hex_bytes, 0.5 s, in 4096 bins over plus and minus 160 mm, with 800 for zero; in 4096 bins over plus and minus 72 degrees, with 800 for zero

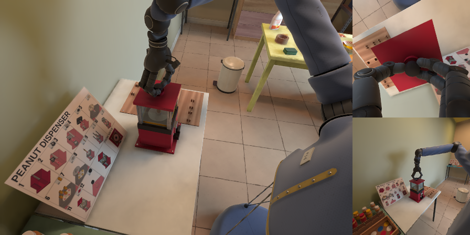R -42 496 600, 0 100 0, -63 0 -78, 22, tips 0 -23 158, 15 21 160, -15 21 160. Base. Camera 788, 4 74 67, 100 -5 0

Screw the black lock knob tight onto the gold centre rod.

8017FF7F87FE802795F6A800800800800800800800800800800800800
